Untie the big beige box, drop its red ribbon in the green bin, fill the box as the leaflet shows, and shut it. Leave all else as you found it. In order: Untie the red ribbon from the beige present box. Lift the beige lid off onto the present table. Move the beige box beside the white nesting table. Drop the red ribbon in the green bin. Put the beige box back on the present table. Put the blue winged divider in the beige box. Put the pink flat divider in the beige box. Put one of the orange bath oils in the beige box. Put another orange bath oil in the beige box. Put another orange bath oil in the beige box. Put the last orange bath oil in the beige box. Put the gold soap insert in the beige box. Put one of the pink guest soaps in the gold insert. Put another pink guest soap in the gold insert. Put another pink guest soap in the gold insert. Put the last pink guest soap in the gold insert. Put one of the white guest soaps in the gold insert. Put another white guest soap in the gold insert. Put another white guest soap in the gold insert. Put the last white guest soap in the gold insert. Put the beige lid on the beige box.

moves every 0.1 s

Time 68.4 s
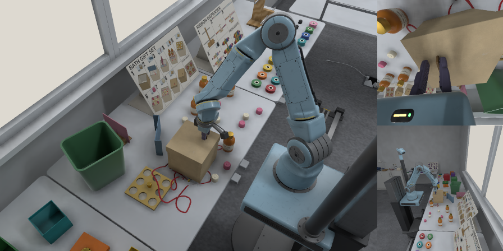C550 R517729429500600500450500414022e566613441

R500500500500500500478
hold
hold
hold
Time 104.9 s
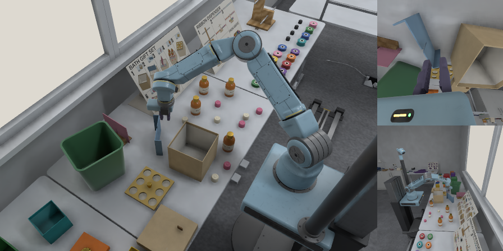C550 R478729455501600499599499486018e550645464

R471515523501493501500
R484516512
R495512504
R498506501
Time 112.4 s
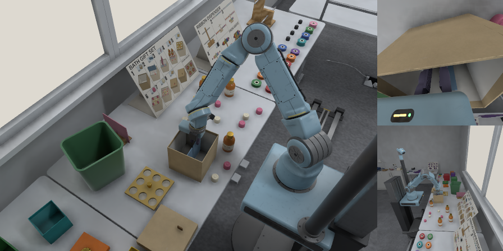C550 R509745435500600499588499452014e557632458

R501496500
R500497500501500500500
R500498500
R501493499
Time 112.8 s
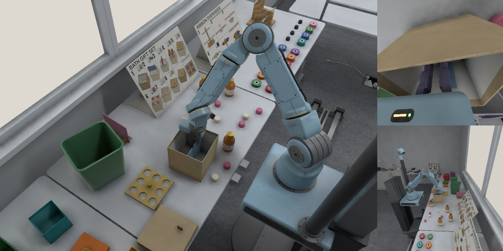C550 R510743435500600500588500452014e558631458

R502485499500501500500
R502475499499505501500
R500468499499510501504
R494467500498514501500
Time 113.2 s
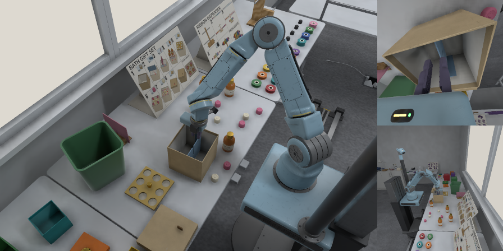C550 R510732434499600499582500443018e564624455

R486472502498516501500
R481484505499518501500e500498498
R476494506499518502500
R470501507499518503500
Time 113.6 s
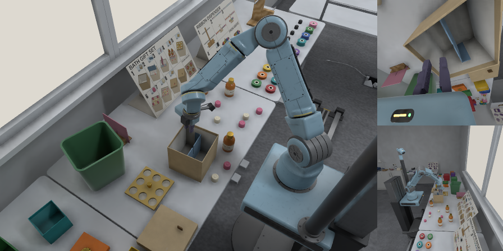C550 R501726437496600498565501424018e565622453

R466502508500518503500
R464502509500518502500
R464502509500518502500
R464502509500518503500
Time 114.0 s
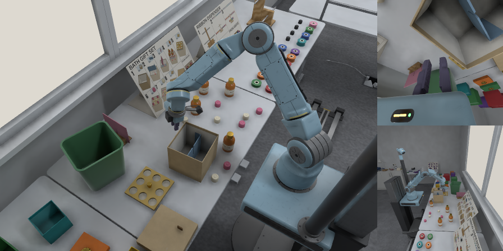C550 R485727441492600499541503409018e556627453

R464502509500518503500
R464502509500517503500e479516498
R463502509500518503500e478517498
R465502509500518503500
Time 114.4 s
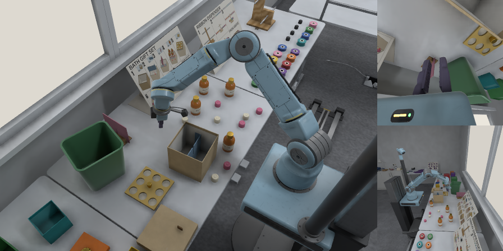C550 R469728445489599502515503401018e546634451

R465502509500518503500
R464502509500518502500
R463502509500518503500
R465502509500517503500
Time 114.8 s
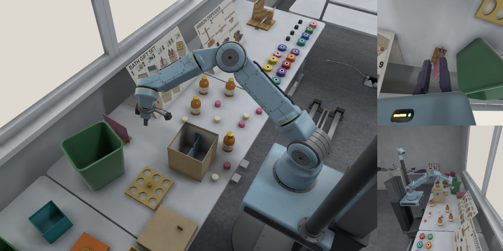C550 R454729449486599505488503401018e536641448

R465502509500518503500
R464502509500518503500
R464502509500518503500
R464502510500518503500
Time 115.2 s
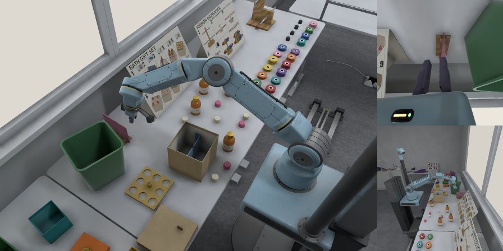C550 R438729453484598509461502408018e525652442

R464503509500518503500
R469503508500517502500
R475503507500515502500
R483508505500509502500
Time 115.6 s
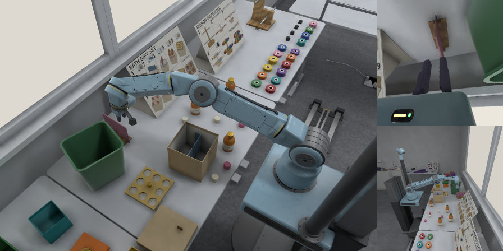C550 R425731456484598513441500419018e514667434

R491512502
R496509501
hold
hold
hold
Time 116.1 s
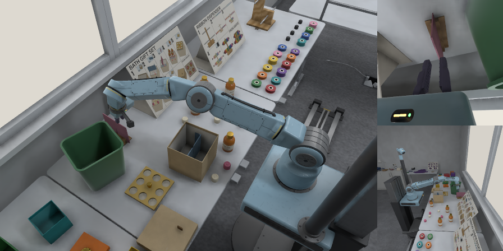C550 R424734456483598513440500420018e512673433

hold
R501508501
R501516501
R501521502
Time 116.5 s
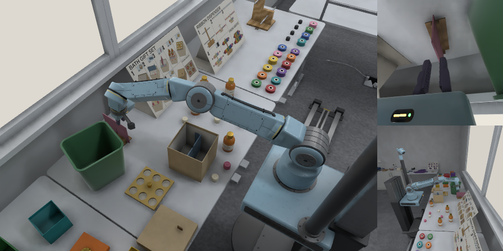C550 R424739457483598513440500420018e512674433

R501521501
R502515502
R502509503
hold
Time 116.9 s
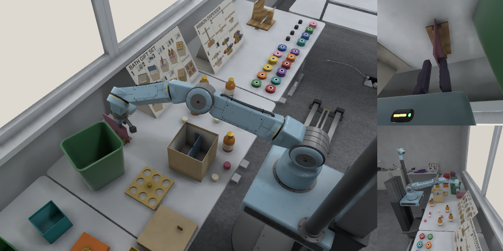C550 R425744458483598513440500420018e512677435

hold
hold
R500500500500500500482
hold
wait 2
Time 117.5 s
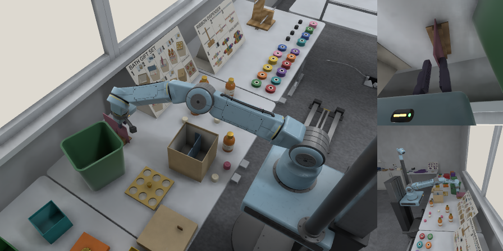C550 R425744458483598513440500420017e512677435

hold
hold
hold
hold
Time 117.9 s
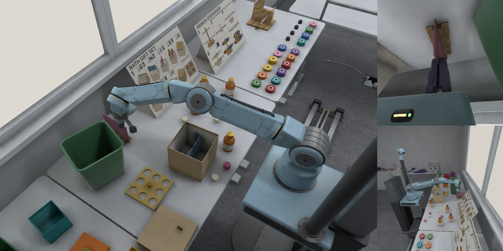C550 R425744458483598513440500420002e512677435

hold
hold
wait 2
R500491500
R500481500
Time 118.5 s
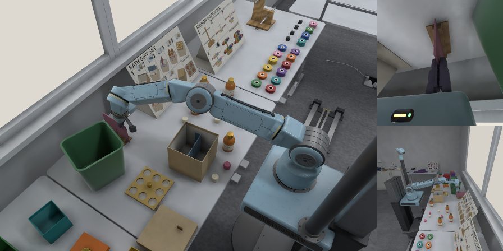C550 R425742458483598513440500420002e512676435

R501465499e504484501
R504454498
R513450495
R522452491
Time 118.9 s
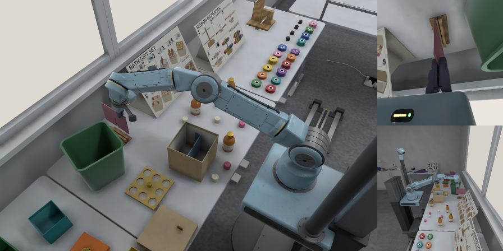C550 R428723456483598513440500420002e516664435

R531463489500498500500
R535476487500497499500
R540483484500497499500
R544485482
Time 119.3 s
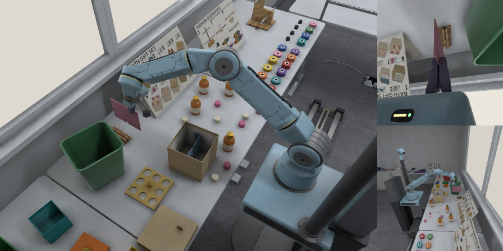C550 R444712450483598513443500418002e529641438

R548485482499498500500e539457503
R549486482499497500500e540460501
R550486481500497499500e540462495
R550486479500498499500
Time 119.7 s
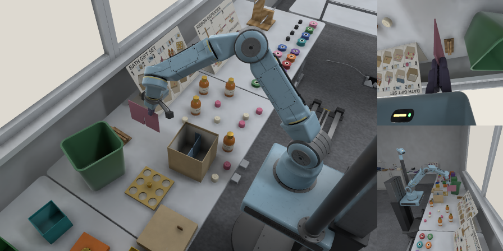C550 R466706442482598512446500416002e547623437

R550486480500498499500
R550486481499497500500
R550486481499497500500
R550486481500497499500
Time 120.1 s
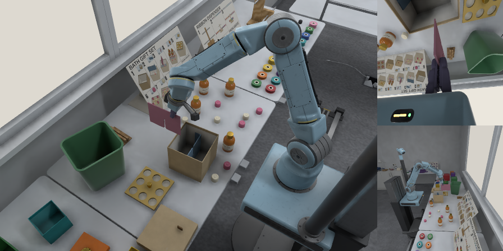C550 R488700433482598511449500414002e565609430

R550486480
R549486481500498500500e544478471
R547492482500497500500
R541507484
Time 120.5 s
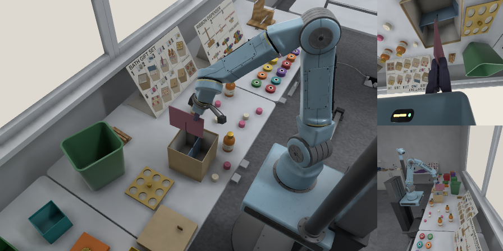C550 R509696425481598511452500412002e583599417

R529517488499498499500
R514519495
R504516499
hold
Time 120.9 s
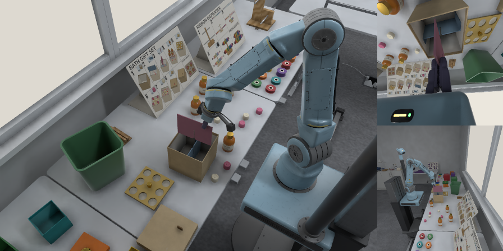C550 R515703423482598510453500412002e585598414

R500502500
R500500500
hold
hold
hold
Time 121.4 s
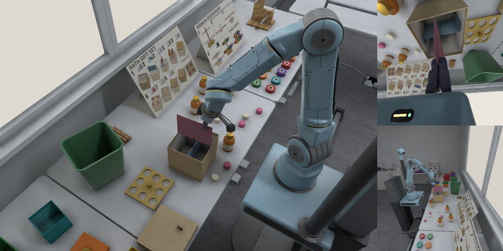C550 R515703423482598510453500412002e584598415

R500503500500500501500
R499506500500501501500
R499507500
R499507500
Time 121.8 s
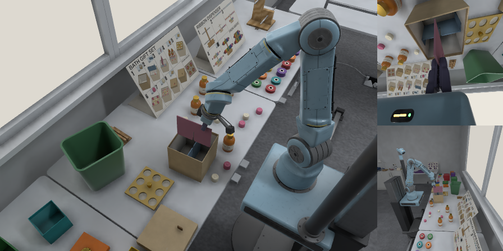C550 R514705423481598510452499412002e583599416

R500506500
R500505500
R500503500
hold
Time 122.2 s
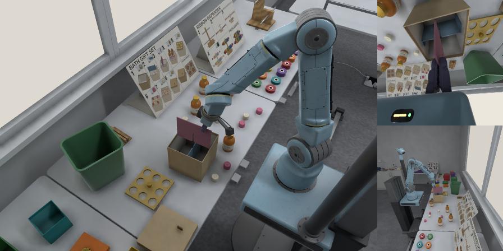C550 R514708423481598510452500412002e581599417

hold
R500507500
R500514500
R500518500
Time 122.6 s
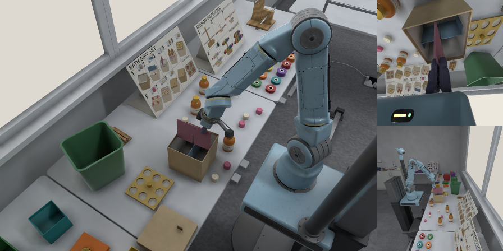C550 R514712423481598510452500412002e579600418

R500519501
R500518501
R499517500
R500518499
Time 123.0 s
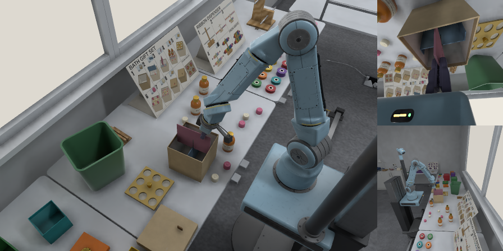C550 R514720423481598510452500412002e572603421

R500522500
R500528500
R500531500
R499525500e473511493
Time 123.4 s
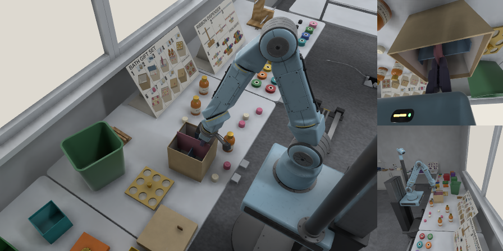C550 R514732423481598510452500412002e561607420

R500518500e479509494
R500515500e482507493
R500515500e482508493
R500516500
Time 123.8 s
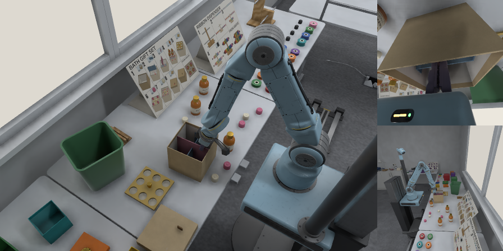C550 R514739423482598510452500412002e552611417

R501517500
R500515500
R499511501500500501500
R499506500
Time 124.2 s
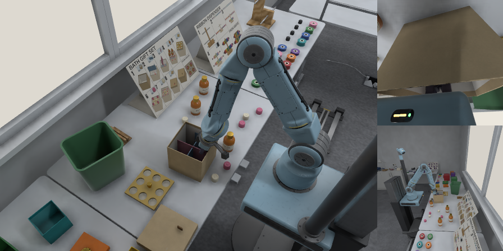C550 R514745423481598510452500412002e547616424

hold
hold
R500499500500500500510
R500500500500500500508
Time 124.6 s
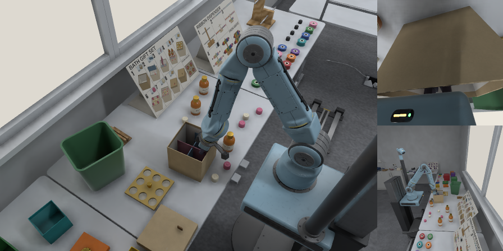C550 R514745423481598510452500412009e547617425

R500500500
hold
hold
R500495499
R499488498
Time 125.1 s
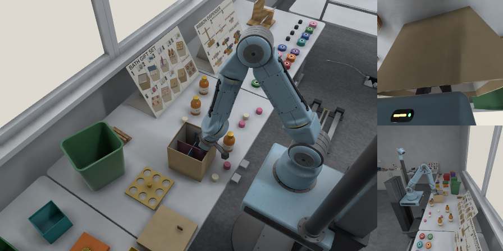C550 R514744423481598510452500412014e548616425

R500484498
R499483499e510487476
R499484500e514489489
R500484500e517491504
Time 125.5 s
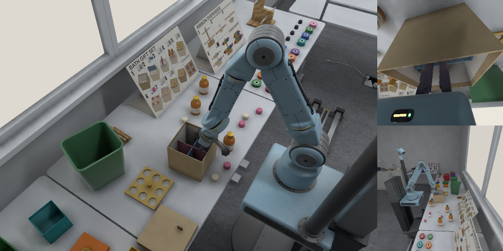C550 R514737422481598510452499412014e553610416

R501485500e519492511
R500484500e518493509
R500483500e519493505
R501482500e520492504
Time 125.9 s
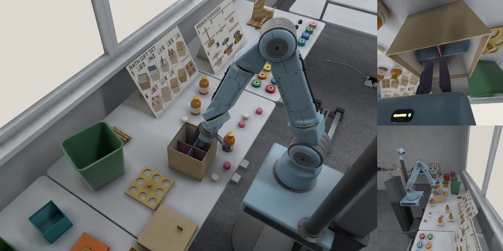C550 R514730422481598510452500412014e561607419

R501486499e515494503
Re506497502
hold
hold
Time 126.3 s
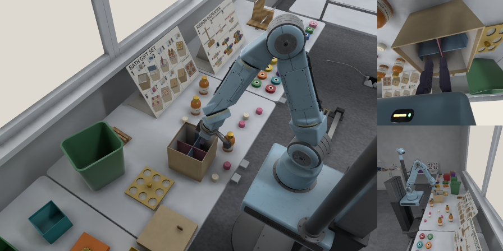C550 R514726422481598510452499412014e565605420

R500500500
B500496500
B500485500
B500470500
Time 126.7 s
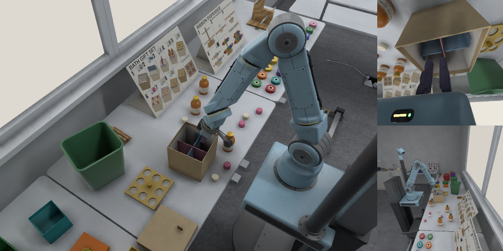C550 R516726425481598510452500412014e566605422

B500457500
B500448500
B500444500
B500445500
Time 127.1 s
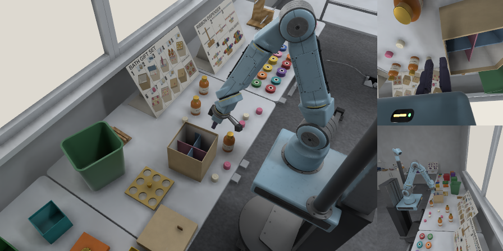C550 R527726442481598510452499412014e577605440

B499451500
B499461500
B501474500
B501489500
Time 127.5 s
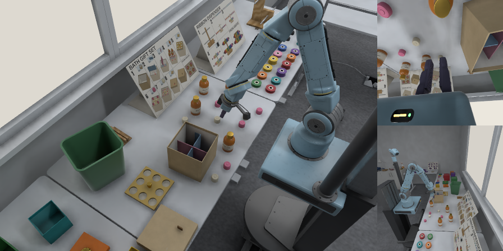C550 R537726458481598509452499412014e587605455

hold
hold
hold
hold
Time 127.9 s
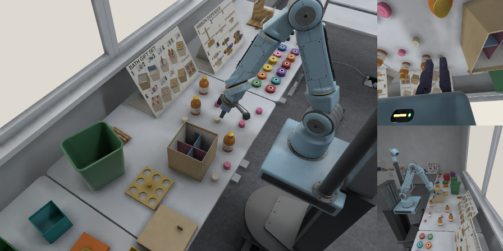C550 R536726457481598510452499412014e587605455

hold
R501493499
R502488496500500499527
R508497486498497495500
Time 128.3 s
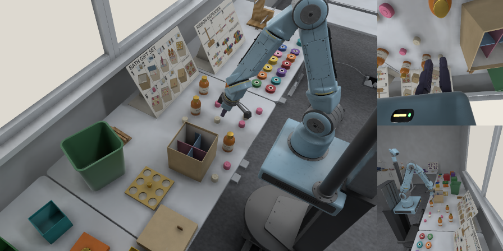C550 R537723456482598509453500412019e590604455

R514512475495494490500
R517521469494493487500
R517523470494493487500
R511521480496496492500
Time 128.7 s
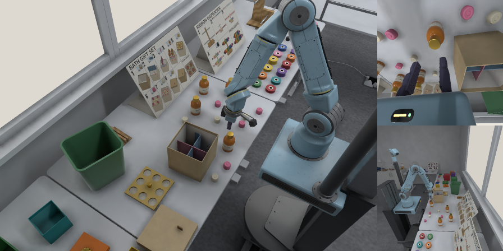C550 R544732443499600500462500408041e583608459

R504517492
R501510497
hold
R500500501
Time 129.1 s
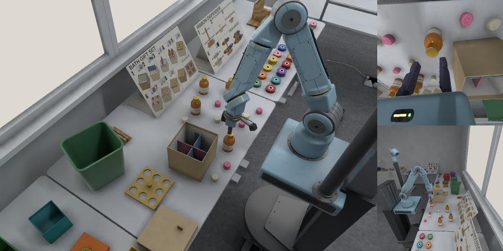C550 R545735442500600500462500408041e578611459

hold
hold
R500500500
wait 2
R500505500
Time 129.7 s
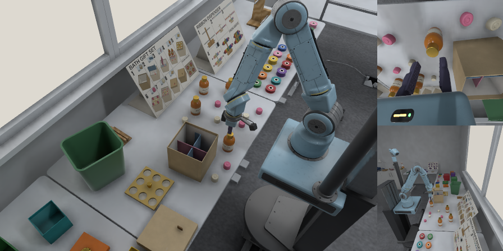C550 R545735442500600500462500408041e578611459

R500511500
R500518499
R501521500
R501518501e481511495
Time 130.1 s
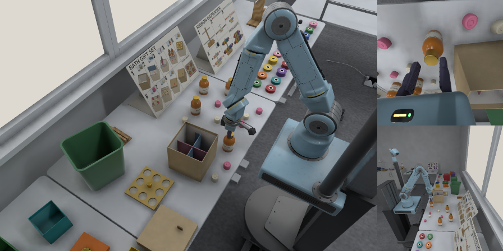C550 R545742442500600500462500408041e571615457

R501513501e487508497
R501508502e492505497
R501505502e495503497
R501502502e498501498
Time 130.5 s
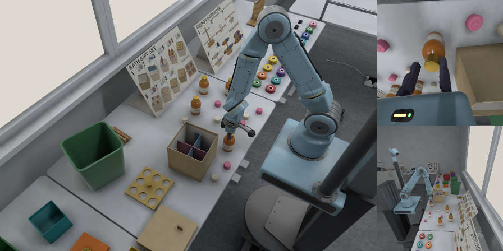C550 R545746443500600500462500408041e567617456

hold
hold
R500500500500500500460
hold
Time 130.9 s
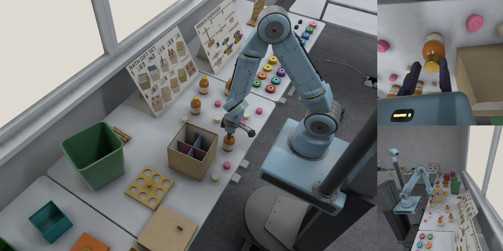C550 R545746443500600500462500408040e566617456

hold
hold
hold
hold
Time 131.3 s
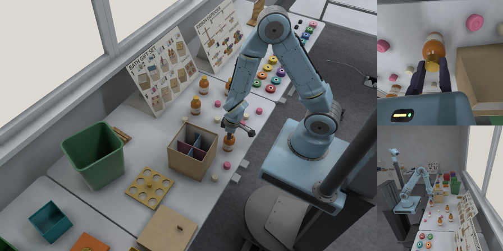C550 R545746443500600500462500408028e566617456

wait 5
R499500499
hold
hold
hold
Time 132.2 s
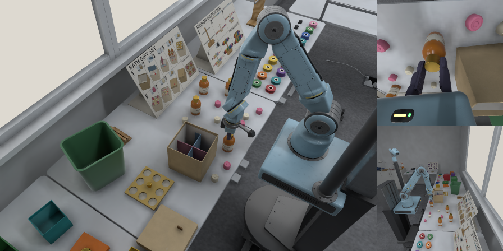C550 R545746443500600500462500408028e566617456

R500493501
R500484501
R501470500
R501458500
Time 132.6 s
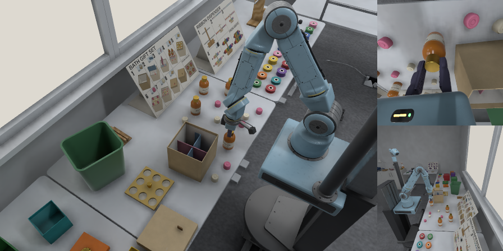C550 R545740443500600500461500408028e574613459

R501451500
R500449500
R498449499
R495451497
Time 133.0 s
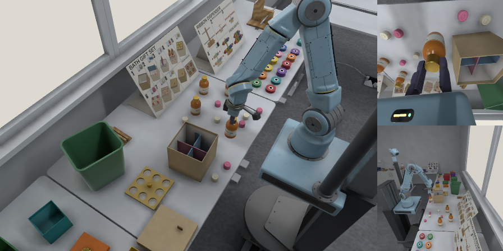C550 R545718443500600500461500408028e595603457

R484457491
R472464485e502498494
R463478481e481508505
R458491478500500500500
